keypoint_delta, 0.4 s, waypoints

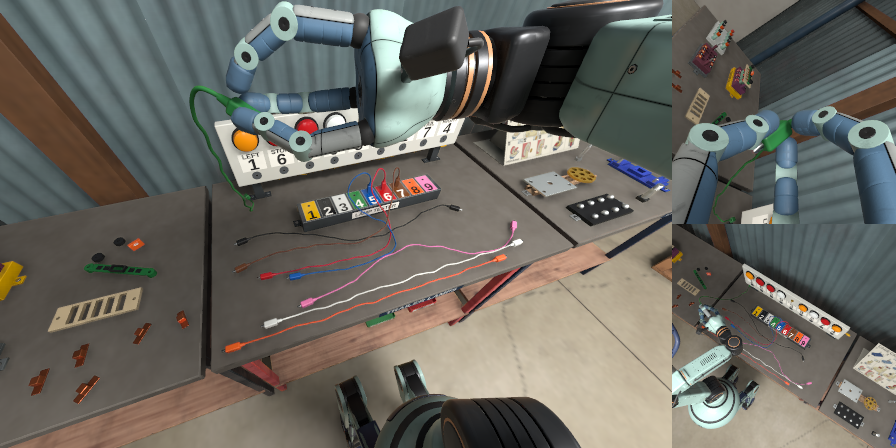R -69 85 203, -99 9 -6, -9 -50 86, 14, tips 0 -13 148, 14 8 145, -13 10 149. Base. Head -18 50. Camera 567, 0 76 65, 100 0 0

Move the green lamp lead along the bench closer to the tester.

R500500500499493512501507488t500506497i500500500m506491496 B445448500 E500500
